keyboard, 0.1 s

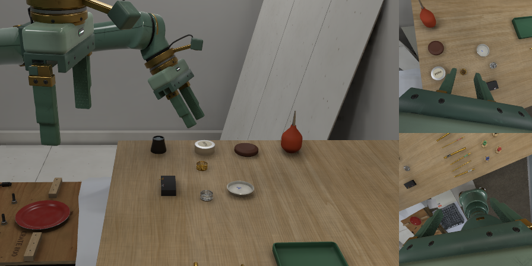R -158 233 575, 0 100 0, -9 0 -100, 110. L 1 393 982, 52 83 -19, -34 0 -94, 42. Camera 512, 1 40 92, 100 -3 0

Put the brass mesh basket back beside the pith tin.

esc
